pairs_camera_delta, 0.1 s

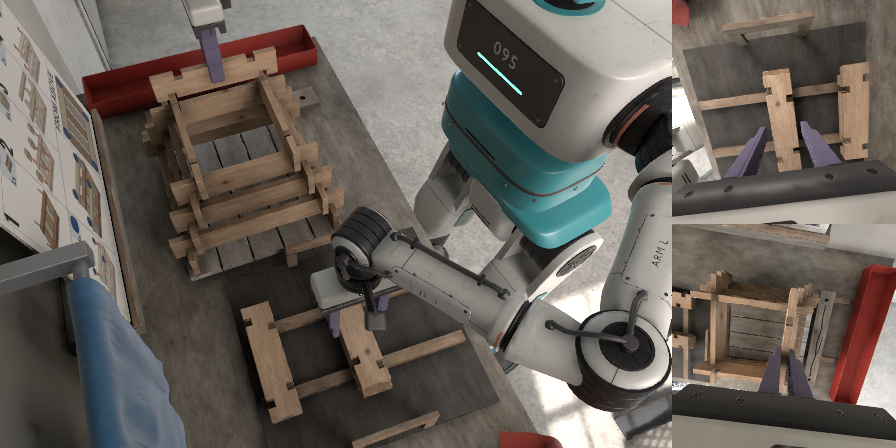R -208 -263 929, -1 55 84, -36 -78 51, 11. L 31 158 881, 0 54 84, -94 28 -19, 62. Base. Camera 1709, 1 -54 -84

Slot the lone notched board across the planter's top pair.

R: position x=-1 y=+3 z=+5 rotation rx=+0.5 ry=-0.3 rz=-0.4 grip=-11 | L: position x=+0 y=+3 z=+4 rotation rx=+0.0 ry=+0.3 rz=+0.4 | base forward=+0 left=+0 turn_left=+0.0
